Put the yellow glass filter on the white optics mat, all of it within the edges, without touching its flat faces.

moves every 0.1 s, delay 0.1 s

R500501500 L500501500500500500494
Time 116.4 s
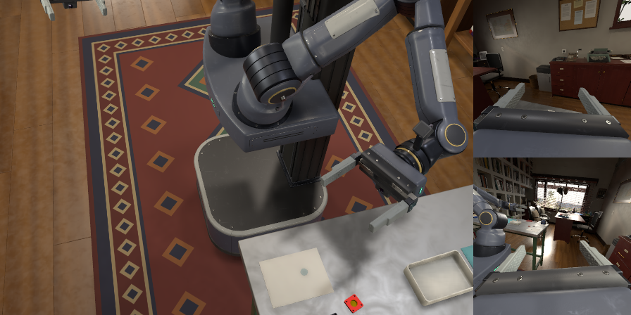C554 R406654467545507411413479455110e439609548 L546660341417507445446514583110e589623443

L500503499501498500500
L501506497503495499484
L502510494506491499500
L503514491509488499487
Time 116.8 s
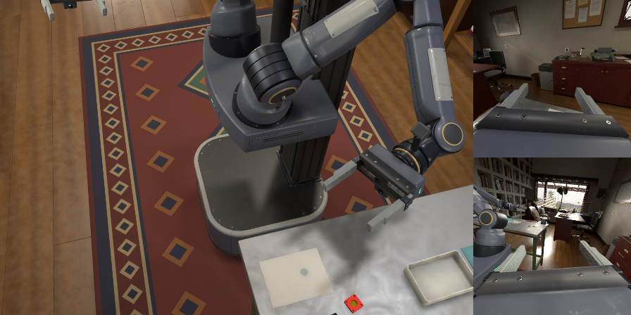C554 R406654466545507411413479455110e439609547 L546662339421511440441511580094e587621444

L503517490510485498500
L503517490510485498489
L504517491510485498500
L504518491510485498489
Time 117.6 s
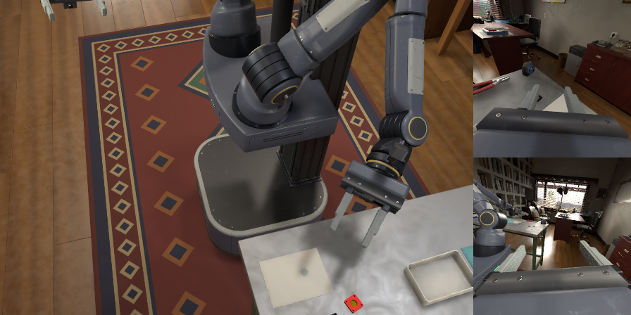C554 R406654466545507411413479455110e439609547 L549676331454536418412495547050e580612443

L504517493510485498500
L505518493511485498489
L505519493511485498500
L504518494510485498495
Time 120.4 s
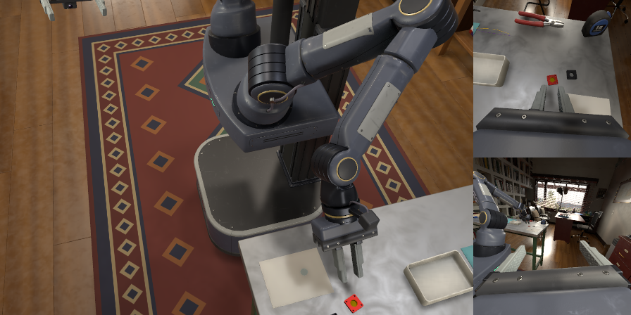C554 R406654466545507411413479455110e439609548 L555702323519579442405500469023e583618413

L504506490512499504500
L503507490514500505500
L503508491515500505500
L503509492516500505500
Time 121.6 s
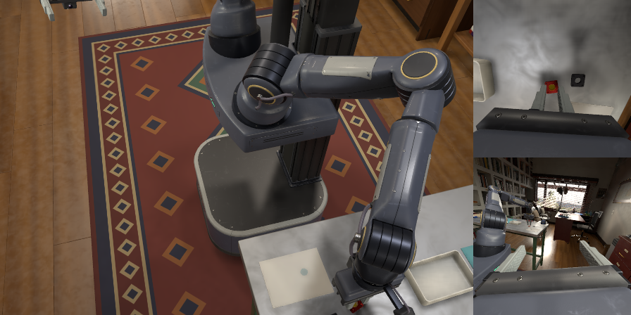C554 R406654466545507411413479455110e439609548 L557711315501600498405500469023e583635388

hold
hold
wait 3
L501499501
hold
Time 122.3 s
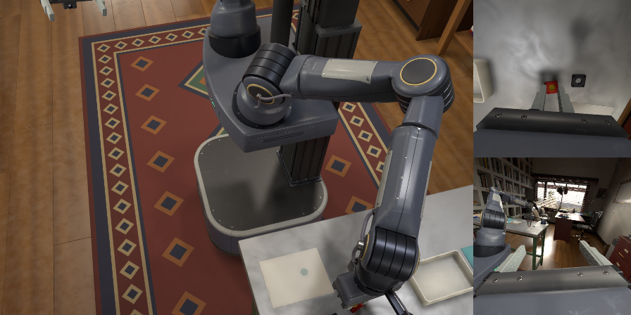C554 R406654466545507411413479455110e439609548 L557711315500600500405500469023e582636387

hold
hold
L501502501
L501504501
L500505502
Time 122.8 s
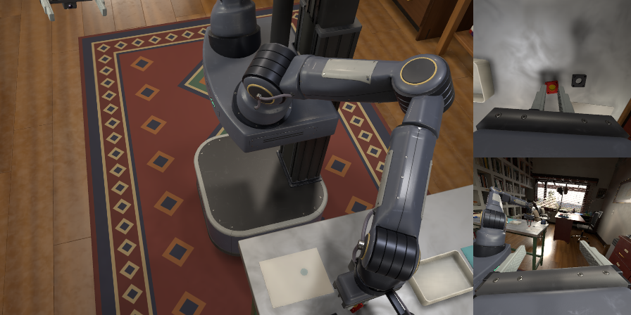C554 R406654466545507411413479455110e439609548 L557711315500600500405500469023e583636387

L500503502
hold
L501501502
L500502501
L500502501
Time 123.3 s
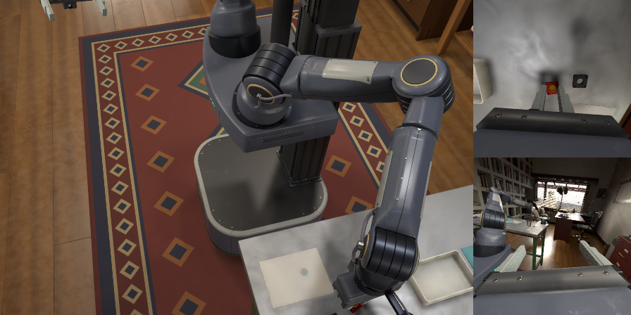C554 R406654466545507411413479455110e439609548 L558712315500600500405500469023e583636387

L500502501
L501502501
L501502501
L500502501
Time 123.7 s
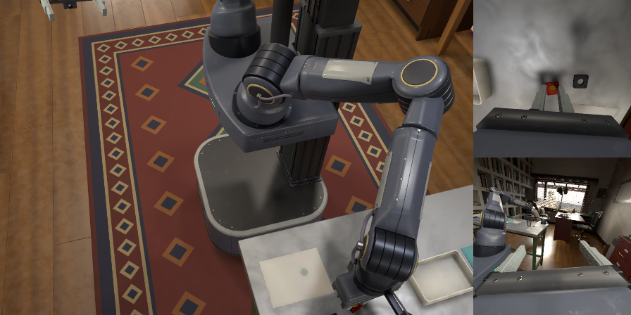C554 R406654466545507411413479455110e439609548 L557713315500600500405500469023e583637387

L500501501
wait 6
L500501501500500500497
hold
hold
L501501501500500500496
hold
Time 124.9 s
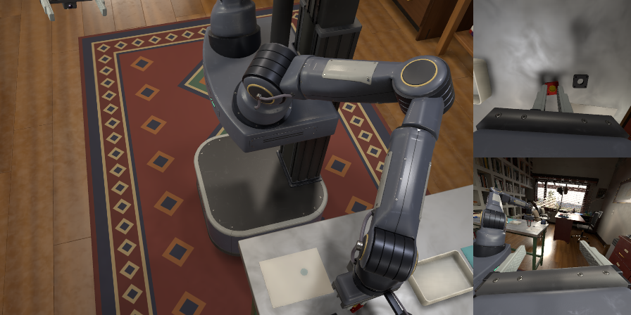C554 R406654466545507411413479455110e439609548 L557713315500600500405500469018e583637387

L501501501500500500497
hold
L500501500500500500497
hold
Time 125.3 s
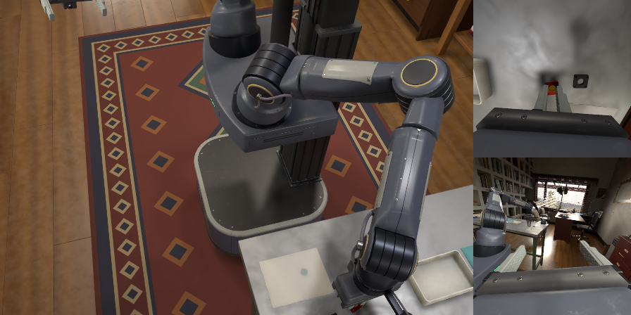C554 R406654466545507411413479455110e439609548 L557713315500600500405500469015e583637387

hold
hold
L500498501
L498494502
L492489504500502500500
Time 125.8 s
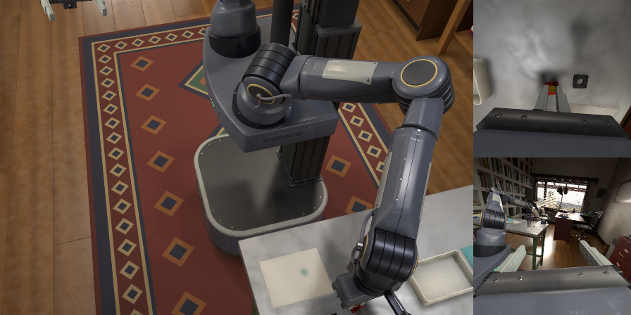C554 R406654466545507411413479455110e439609548 L557712315500600500405500469015e583636387

L484486506500504500500
L471486510500507500500
L460490514500509500500
L455496516500510500500
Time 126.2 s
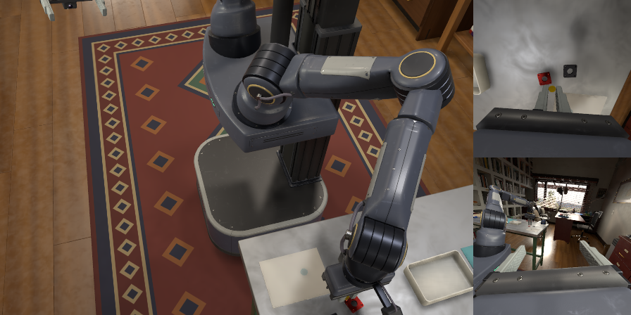C554 R406654466545507411413479455110e439609548 L548707319500600500403500477015e580631387

L455502515500510500500
L463508513500509500500
L471512511500507500500
L484513506500504501500
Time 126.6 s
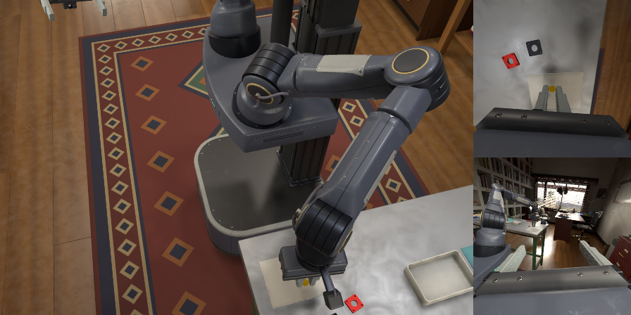C554 R406654466545507411413479455110e439609547 L530708325501600500400501490015e576630383

L493512504
L498507502
L500502501500500500500
hold
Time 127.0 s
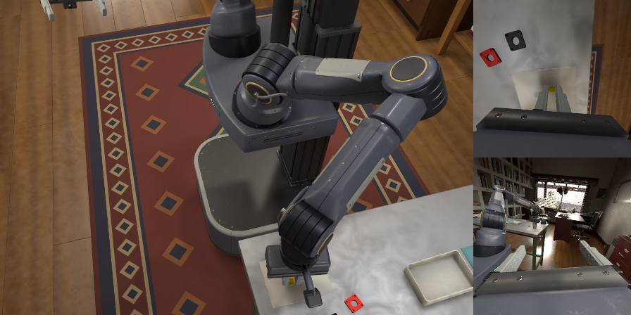C554 R406654466545507411413479455110e439609548 L526712326500600500400500493015e576632382

hold
L501502501
L501504501
L500504501
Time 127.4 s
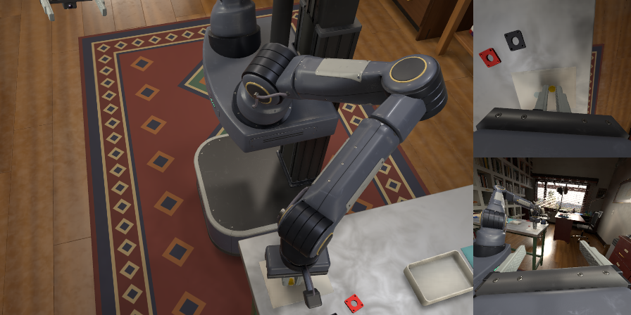C554 R406654466545507411413479455110e439609548 L527713326500600500400500493015e576632382

L500503501
hold
hold
L501502500
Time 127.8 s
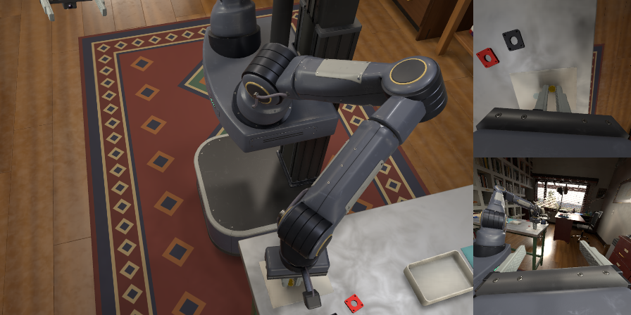C554 R406654466545507411413479455110e439609548 L527713326500600500400500493015e576632382

hold
L500502501
L500500501
hold
hold
L501501501
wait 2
L500500501500501500509
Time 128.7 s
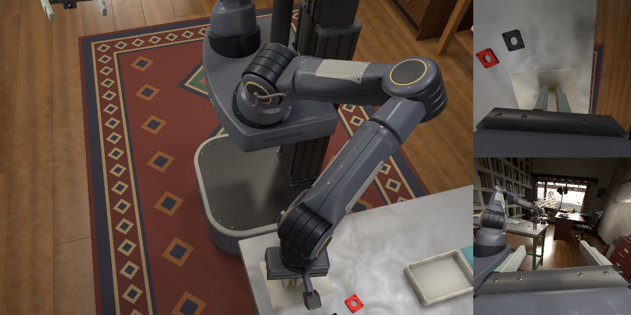C554 R406654466545507411413479455110e439609548 L527714326500600500400500493015e576633382

hold
hold
hold
L501500501
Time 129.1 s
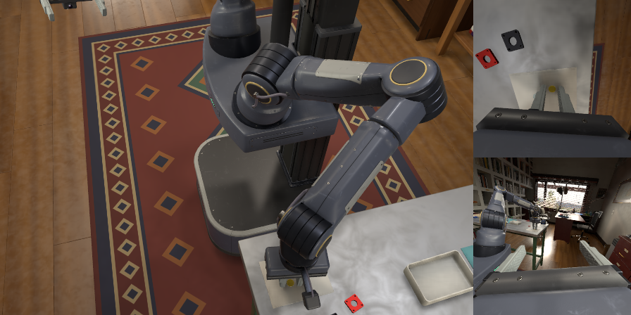C554 R406654466545507411413479455110e439609548 L527714326500600500400500494024e576633381

L501496501
L500491501499500500506
L500485501495500500500
L501481500491500500540
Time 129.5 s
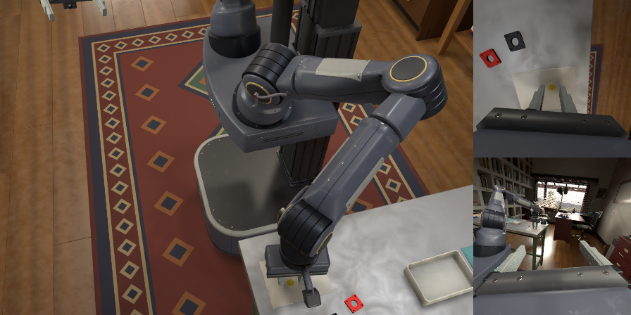C554 R406654466545507411413479455110e439609548 L526710326500600497400500494030e576630384

L501477501487500499500
L501473502484499499540
L501471504482500499540
L500471507481500499538
